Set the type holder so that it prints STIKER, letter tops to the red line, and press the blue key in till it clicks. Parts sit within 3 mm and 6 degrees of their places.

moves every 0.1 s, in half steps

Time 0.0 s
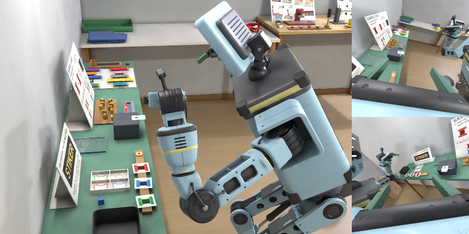C527 R536637656441522422431537562110e589700707 L491638554486537592599501514110e519685474

hold
B500499500
B501497501
B503493502
B504490503
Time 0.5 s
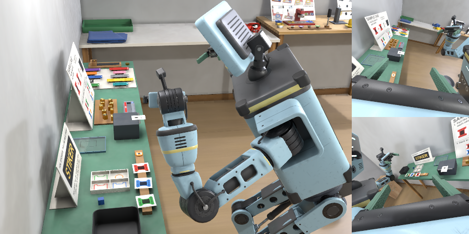C527 R535637657441522422431536562110e588700708 L490638554486537592599501514110e519685475

B505487504
B506484505
B507480506
B508478507
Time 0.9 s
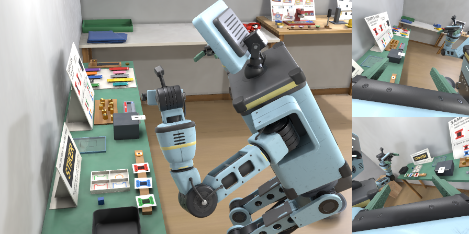C527 R532637663442522421430536561110e584700715 L488638560485537592599501516110e519685481

B509475508
B511473509
B511471510
B512468510
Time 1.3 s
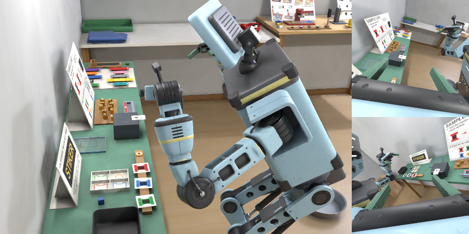C527 R525637673445522420428536559110e576700726 L485638569482537591598501518110e517685490

B513466510
B513465511
B514464512
B514463512
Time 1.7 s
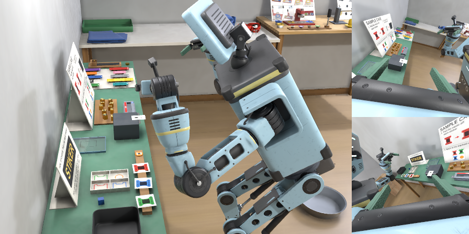C527 R517637686447522418426536557110e566700741 L480638580479537590598501522110e515685503

B514463512
B514462512
B515461512
B515462512
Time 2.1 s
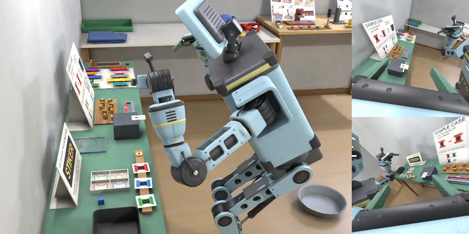C527 R508637700450522416424536554110e554700756 L475638593476537590597501525110e512685517

B515462512
B514462512
B514463512
B513465511
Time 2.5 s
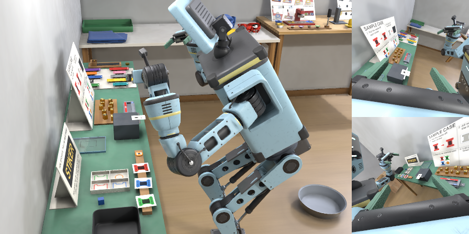C527 R497637713454522414422537551110e542700771 L468638605473537589596501529110e509685530

B513467510
B512468510
B511470510
B511472509
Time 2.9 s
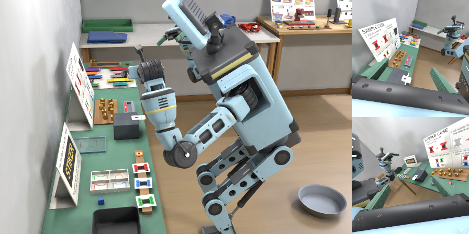C527 R488637724456522413421537549110e531700783 L463638615470537588595501532110e506685541

B510474508
B509477507
B507480506
B506483506
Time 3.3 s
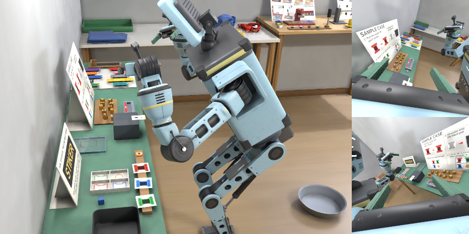C527 R482637732458522412420537547110e523700792 L458638622468537587594501534110e503685550

B505486505
B504489503
B503493502
B502496501
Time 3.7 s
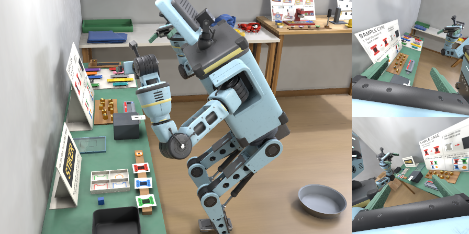C527 R478637735459521411419537546110e519700796 L456638626467538587594501535110e502685553

hold
hold
hold
hold
L496502505501500497500
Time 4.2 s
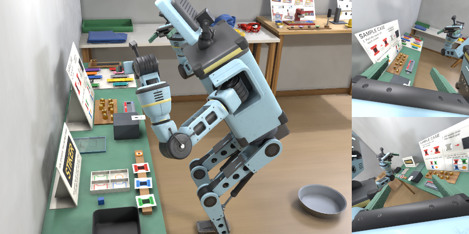C527 R478637735459522411419537546110e519700796 L456638626467537587594501535110e502685554

L492508513500498493500
L486514522498496487500
L481520532497494481500e480496521
L477528544496492476500e474496529
